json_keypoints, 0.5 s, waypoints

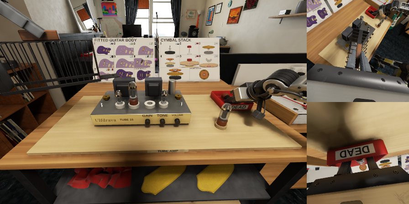R 630 -324 33, 70 7 -71, -9 100 0, 42. L 442 284 308, 35 -61 -71, -87 -50 0, 14. Base. Head 3 30. Camera 130 5 310, 86 5 -50, 5 -100 0
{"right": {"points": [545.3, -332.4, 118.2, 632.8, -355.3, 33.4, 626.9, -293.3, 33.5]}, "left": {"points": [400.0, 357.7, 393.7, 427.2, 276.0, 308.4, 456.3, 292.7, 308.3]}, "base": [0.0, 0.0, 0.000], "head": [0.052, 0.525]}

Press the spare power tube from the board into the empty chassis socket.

{"right": {"points": [521.2, -322.6, 192.4, 606.1, -348.5, 104.7, 599.6, -280.5, 104.9]}, "left": {"points": [399.7, 357.8, 394.4, 432.7, 279.4, 309.2, 450.1, 289.4, 309.1]}, "base": [-0.1, 0.0, 0.000], "head": [0.050, 0.525]}
